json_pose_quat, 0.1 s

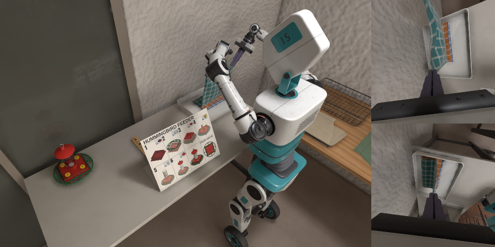R 603 -268 283, 10 56 -83, -99 2 -11, 2. L 603 -27 298, 44 -6 -90, -90 1 -44, 2. Base. Camera -314 923 1120, 56 -46 -69, -64 -77 0
{"right": {"position": [0.603, -0.268, 0.283], "rotation": [0.244, -0.681, 0.670, 0.167], "gripper": 0.002}, "left": {"position": [0.603, -0.027, 0.298], "rotation": [0.139, -0.679, 0.698, -0.179], "gripper": 0.002}, "base": [0.000, 0.000, 0.000]}

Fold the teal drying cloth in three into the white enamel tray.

{"right": {"position": [0.602, -0.268, 0.280], "rotation": [0.245, -0.681, 0.670, 0.166], "gripper": 0.000}, "left": {"position": [0.603, -0.027, 0.296], "gripper": 0.000}}
